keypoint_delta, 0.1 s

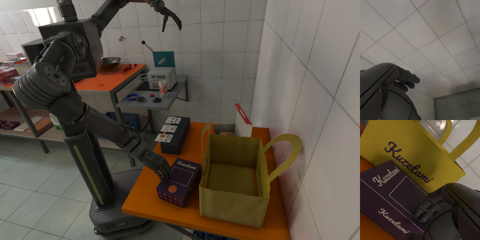R -109 555 506, 19 98 -10, 87 -21 -44, 27, tips 13 21 104, 18 60 105, 4 60 105, -10 61 102, -23 63 92. L -59 141 1202, 0 100 0, -98 0 -19, 81, tips 13 10 103, 18 -89 104, 3 -90 105, -11 -90 102, -24 -88 86. Base. Camera 622, -4 53 85, 100 8 0

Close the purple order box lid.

R501493500495501503503499499t500497500i500503500m500500500r500500500l500500500 L501500500 B500500500
